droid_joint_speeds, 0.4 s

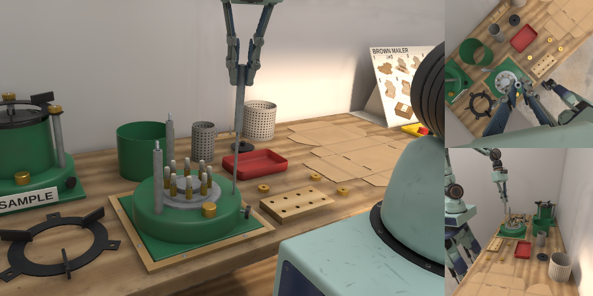R joints -57 -13 -38 128 -25 54 61, 388 29 288, 24 -14 -96, -49 -87 1, 13. Torso joints 407. Base. Camera -112 361 398, 79 -48 -39, -50 -87 5

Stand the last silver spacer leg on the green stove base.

[0.01, 0.03, -0.02, 0.03, 0.01, -0.06, -0.01, 1.00, 0.000, 0.000, 0.000, 0.000]
